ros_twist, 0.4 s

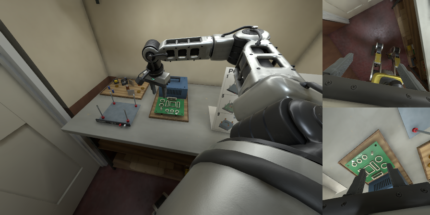R 444 -357 138, 6 -20 -98, 96 26 0, 51. L 282 192 366, 0 0 -100, 0 -100 0, 110. Base. Head -42 42. Camera 102 -56 450, 55 -50 -67, -67 -74 0

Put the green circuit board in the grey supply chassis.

right_twist: {linear: {x: -0.027, y: -0.109, z: -0.071}, angular: {x: 0.30, y: -0.03, z: -1.55}}
right_gripper: {position: 0.051}
left_twist: {linear: {x: 0.000, y: 0.000, z: 0.000}, angular: {x: 0.00, y: 0.00, z: 0.00}}
left_gripper: {position: 0.110}
cmd_vel: {linear: {x: 0.000, y: 0.000}, angular: {z: 0.000}}
head: {pan: 0.00, tilt: 0.00}
